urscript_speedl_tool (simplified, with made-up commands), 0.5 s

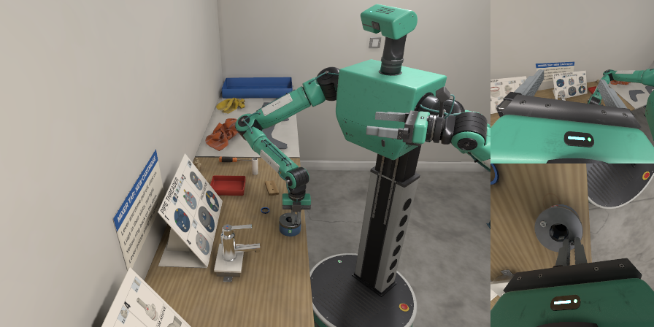R 170 980 1185, 1 100 0, 100 -1 -7, 10. L 323 408 875, -88 7 46, 46 7 88, 110. Base. Camera 1899, -2 51 86, 100 4 0

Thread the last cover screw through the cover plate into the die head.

right: speedl(in_tool([0.001, 0.000, 0.000, 0.01, -0.01, 2.12]), a=5)
right: rq_move(255)
left: speedl(in_tool([0.000, 0.000, 0.000, 0.00, 0.00, 0.00]), a=5)
left: rq_move(0)
set_base([0.000, 0.000, 0.000])
